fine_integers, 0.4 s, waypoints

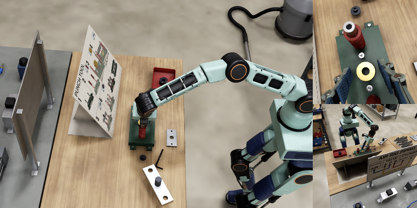R 677 0 965, -1 -42 -91, -100 3 -1, 55. Base. Camera 739 1086 2410, -6 -63 -77, -100 0 8
67661,-4,96491,19530,-20054,4396,5454,0,0,0

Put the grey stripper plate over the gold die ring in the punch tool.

63415,1689,102479,19534,-20068,4382,6240,-5,0,0
